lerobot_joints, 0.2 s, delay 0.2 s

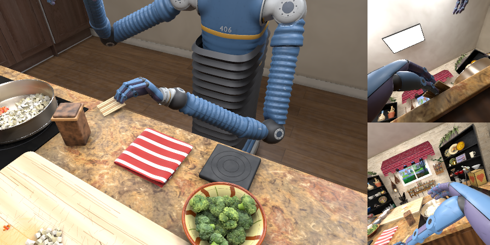R joints 27 58 25 134 -112 61 -95, 582 -400 272, 53 80 -28, 84 -48 24, 116, tips 15 -27 139, 23 111 142, 6 111 142, -11 111 137. L joints 36 11 -46 113 -70 -28 85, 732 -137 15, 90 -43 -6, -6 3 -100, 2, tips 15 -32 145, 24 -49 143, 6 -49 142, -10 -49 138. Torso joints 239. Camera 1269 417 553, -65 -37 -66, -48 88 -2
{"right_j1.pos": 26.7, "right_j2.pos": 57.7, "right_j3.pos": 24.9, "right_j4.pos": 133.6, "right_j5.pos": -111.7, "right_j6.pos": 61.1, "right_j7.pos": -95.1, "right_grip.pos": 100, "right_thumb_x.pos": 15.0, "right_thumb_y.pos": -27.0, "right_thumb_z.pos": 138.7, "right_index_x.pos": 23.0, "right_index_y.pos": 110.7, "right_index_z.pos": 142.2, "right_middle_x.pos": 6.1, "right_middle_y.pos": 110.9, "right_middle_z.pos": 142.1, "right_ring_x.pos": -10.6, "right_ring_y.pos": 111.5, "right_ring_z.pos": 137.5, "left_j1.pos": 35.9, "left_j2.pos": 11.4, "left_j3.pos": -46.0, "left_j4.pos": 113.5, "left_j5.pos": -70.2, "left_j6.pos": -27.6, "left_j7.pos": 84.8, "left_grip.pos": 2, "left_thumb_x.pos": 15.1, "left_thumb_y.pos": -31.8, "left_thumb_z.pos": 144.8, "left_index_x.pos": 23.7, "left_index_y.pos": -48.7, "left_index_z.pos": 142.7, "left_middle_x.pos": 6.3, "left_middle_y.pos": -49.0, "left_middle_z.pos": 142.2, "left_ring_x.pos": -10.1, "left_ring_y.pos": -48.6, "left_ring_z.pos": 138.2, "t1.pos": 239.3}

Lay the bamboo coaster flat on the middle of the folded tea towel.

{"right_j1.pos": 26.7, "right_j2.pos": 57.8, "right_j3.pos": 24.8, "right_j4.pos": 133.6, "right_j5.pos": -111.7, "right_j6.pos": 61.2, "right_j7.pos": -95.1, "right_grip.pos": 100, "right_thumb_x.pos": 15.0, "right_thumb_y.pos": -27.0, "right_thumb_z.pos": 138.7, "right_index_x.pos": 23.1, "right_index_y.pos": 110.7, "right_index_z.pos": 142.2, "right_middle_x.pos": 6.1, "right_middle_y.pos": 110.9, "right_middle_z.pos": 142.1, "right_ring_x.pos": -10.6, "right_ring_y.pos": 111.5, "right_ring_z.pos": 137.5, "left_j1.pos": 47.3, "left_j2.pos": 17.6, "left_j3.pos": -49.4, "left_j4.pos": 117.9, "left_j5.pos": -44.5, "left_j6.pos": -36.5, "left_j7.pos": 69.9, "left_grip.pos": 0, "left_thumb_x.pos": 16.0, "left_thumb_y.pos": -45.8, "left_thumb_z.pos": 143.1, "left_index_x.pos": 21.2, "left_index_y.pos": -38.9, "left_index_z.pos": 138.5, "left_middle_x.pos": 6.0, "left_middle_y.pos": -45.2, "left_middle_z.pos": 139.9, "left_ring_x.pos": -10.5, "left_ring_y.pos": -44.6, "left_ring_z.pos": 136.9, "t1.pos": 239.5}
